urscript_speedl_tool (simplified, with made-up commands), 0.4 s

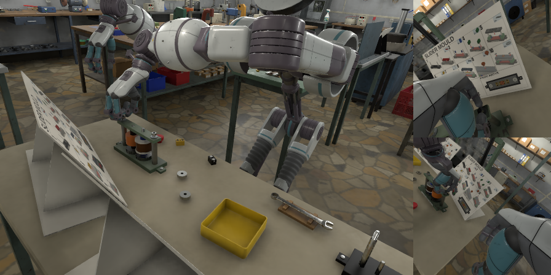R -396 310 1143, 0 100 -1, -37 -1 -93, 51, tips 21 22 153, 30 93 155, 6 94 154. L -248 400 854, 1 100 0, 54 0 84, 6, tips 24 -39 133, 26 -76 135, 9 -54 93. Base. Camera 514, 3 47 88, 100 -7 0

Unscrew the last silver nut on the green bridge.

right: speedl(in_tool([0.000, 0.000, 0.000, 0.00, 0.00, 0.00]), a=5)
right: rq_move(147)
right: set_thumb([0.000, 0.000, 0.000])
right: set_index([0.000, 0.000, 0.000])
right: set_middle([0.000, 0.000, 0.000])
left: speedl(in_tool([0.003, -0.006, 0.000, 0.00, 0.00, 1.83]), a=5)
left: rq_move(243)
left: set_thumb([0.000, 0.000, 0.000])
left: set_index([0.000, 0.000, 0.000])
left: set_middle([0.000, 0.000, 0.000])
set_base([0.000, 0.000, 0.000])
